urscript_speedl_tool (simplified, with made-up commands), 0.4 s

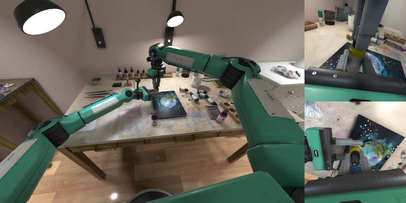R 27 360 573, 0 100 0, 74 0 67, 22. L 34 411 575, 88 17 45, 46 -1 -89, 32. Base. Camera 499, 0 66 75, 100 0 0

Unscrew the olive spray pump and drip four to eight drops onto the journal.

right: speedl(in_tool([0.001, 0.000, -0.001, 0.01, 0.00, 0.04]), a=5)
right: rq_move(176)
left: speedl(in_tool([0.000, 0.000, -0.001, 0.00, 0.00, 0.00]), a=5)
left: rq_move(204)
set_base([0.000, 0.000, 0.000])
